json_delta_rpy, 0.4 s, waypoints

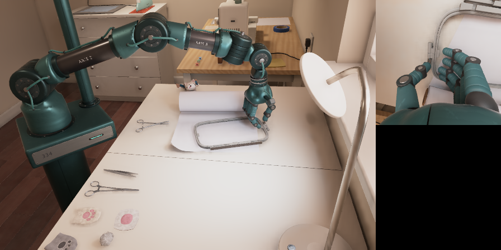R 450 664 33, 3 4 -100, -31 -95 -5, 19, tips 0 -26 144, 35 17 147, 12 16 147, -12 6 146, -35 8 147. Camera 1150 -55 634, -73 43 -53, 54 84 -7

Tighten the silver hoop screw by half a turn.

{"arm": {"position": {"x": 1.1, "y": 2.0, "z": -11.9}, "rotation": {"roll": 0.0, "pitch": 0.0, "yaw": -0.3}, "thumb": {"thumb_x": 0.0, "thumb_y": -0.2, "thumb_z": -0.1}, "index": {"index_x": 0.0, "index_y": 0.4, "index_z": 0.0}, "middle": {"middle_x": 0.0, "middle_y": -0.4, "middle_z": -0.1}, "ring": {"ring_x": 0.0, "ring_y": -0.4, "ring_z": -0.2}, "little": {"little_x": 0.0, "little_y": 0.1, "little_z": 0.0}}}
